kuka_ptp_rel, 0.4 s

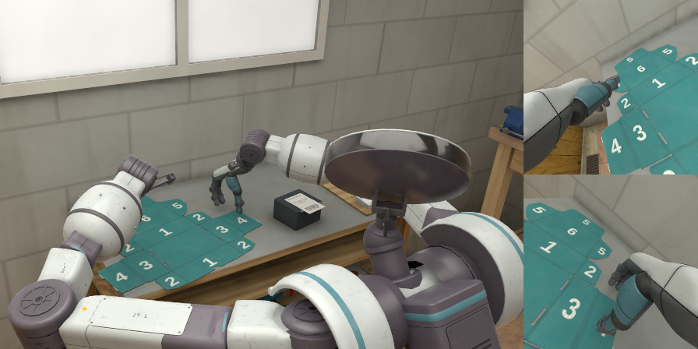R joints 115 32 -77 76 65 -69 32, 945 -128 876, -10 -1 -99, 97 21 -11, 76, tips 21 4 153, 30 101 155, 6 100 155. L joints 113 50 -71 100 58 -83 58, 837 251 930, -8 -3 -100, -98 -18 8, 0, tips 83 -118 98, 33 -101 130, 7 -105 137. Torso joints 328. Base. Camera -423 693 1784, 73 -51 -45, -55 -83 5

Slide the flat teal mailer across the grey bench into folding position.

R: PTP_REL {A1 0.00, A2 0.12, A3 0.01, A4 0.24, A5 -0.03, A6 -0.03, A7 0.11}
R: GRIP(62.1)
R: SET_thumb({thumb_x 0.5, thumb_y 9.8, thumb_z -0.5})
R: SET_index({index_x -0.1, index_y -7.9, index_z -0.5})
R: SET_middle({middle_x 0.1, middle_y -4.6, middle_z -0.4})
L: PTP_REL {A1 -3.06, A2 0.61, A3 -1.87, A4 -1.72, A5 -2.35, A6 4.04, A7 1.09}
